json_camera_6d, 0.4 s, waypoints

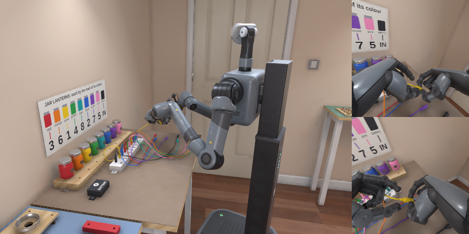R -88 45 1487, -39 85 -34, -63 2 78, 0, tips 16 35 107, 25 56 109, 6 45 64, -14 42 56. L -107 20 1448, 28 47 84, 87 24 -43, 9, tips 24 -26 124, 25 -67 125, 6 -35 75, -12 -33 68. Base. Camera 617, 1 -95 -31
{"right": {"position": [-0.088, 0.045, 1.487], "rotation": [-0.671, -0.518, -0.530, -0.629, 0.018, 0.777], "gripper": 0.000, "thumb": [0.016, 0.035, 0.107], "index": [0.025, 0.056, 0.109], "middle": [0.006, 0.045, 0.064], "ring": [-0.014, 0.042, 0.056]}, "left": {"position": [-0.107, 0.020, 1.448], "rotation": [0.399, -0.851, 0.342, 0.872, 0.236, -0.430], "gripper": 0.009, "thumb": [0.024, -0.026, 0.124], "index": [0.025, -0.067, 0.125], "middle": [0.006, -0.035, 0.075], "ring": [-0.012, -0.033, 0.068]}, "base": [0.000, 0.000, 0.000]}

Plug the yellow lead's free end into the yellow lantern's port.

{"right": {"position": [-0.089, 0.046, 1.487], "rotation": [-0.672, -0.517, -0.531, -0.629, 0.019, 0.777], "gripper": 0.000, "thumb": [0.018, 0.043, 0.104], "index": [0.024, 0.049, 0.105], "middle": [0.006, 0.045, 0.064], "ring": [-0.013, 0.042, 0.057]}, "left": {"position": [-0.106, 0.023, 1.448], "rotation": [0.398, -0.851, 0.343, 0.872, 0.234, -0.431], "gripper": 0.009, "thumb": [0.024, -0.026, 0.124], "index": [0.025, -0.066, 0.125], "middle": [0.006, -0.035, 0.075], "ring": [-0.013, -0.033, 0.068]}, "base": [0.000, 0.000, 0.000]}
